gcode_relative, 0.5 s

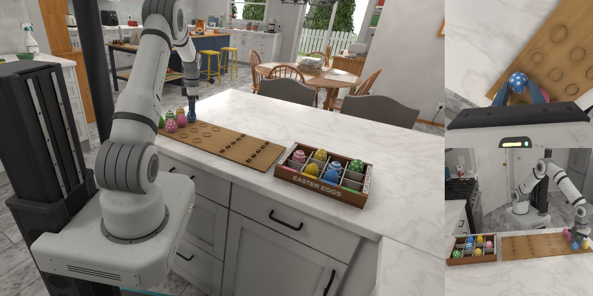R 40 617 58, 0 0 -100, 38 -93 0, 40. Base. Camera 322 -434 475, -11 87 -48, 99 15 6

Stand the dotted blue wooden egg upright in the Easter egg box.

G91 G1 X7.5 Y-3.7 Z22.3 A0.0 B0.0 C0.0 S33.9
